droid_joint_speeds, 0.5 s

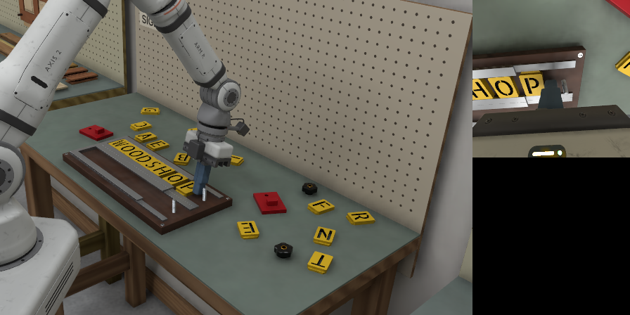R joints 46 33 112 -1 49 -3, 369 -319 38, -17 16 -97, -67 -74 0, 0. Torso joints 499. Base. Camera -721 -470 651, 90 6 -43, 9 -99 6

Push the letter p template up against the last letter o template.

[-0.11, 0.00, 0.01, 0.03, -0.01, 0.08, 1.00, 0.000, 0.000, 0.000, 0.000]
